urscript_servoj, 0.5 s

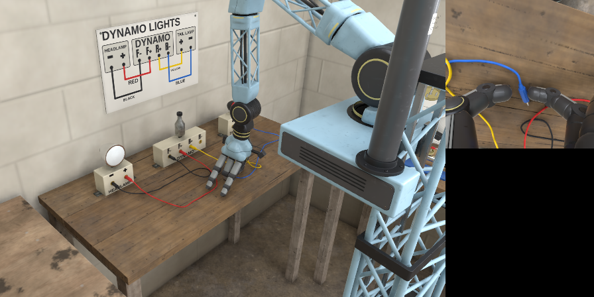R joints -1 61 -1 123 -17 -11 -91, 556 18 856, 11 5 -99, -33 94 1, 23, tips 0 -24 158, 30 125 157, 0 22 160, -30 124 157. Torso joints 753. Base. Camera -369 865 1692, 66 -56 -50, -64 -77 3
servoj([-0.0236, 1.0717, -0.0140, 2.1496, -0.3052, -0.1995, -1.5878])
rq_move(217)
set_thumb([0.000, -0.024, 0.158])
set_index([0.030, 0.125, 0.157])
set_middle([0.000, 0.022, 0.160])
set_ring([-0.030, 0.124, 0.157])
set_torso([0.753])
set_base([0.000, 0.000, 0.0000])

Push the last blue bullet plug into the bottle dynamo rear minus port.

servoj([0.0068, 1.0782, 0.0005, 2.1322, -0.4724, -0.1756, -1.7630])
rq_move(216)
set_index([0.030, 0.124, 0.157])
set_middle([0.000, 0.021, 0.161])
set_ring([-0.030, 0.125, 0.157])
set_base([0.000, 0.000, 0.0002])
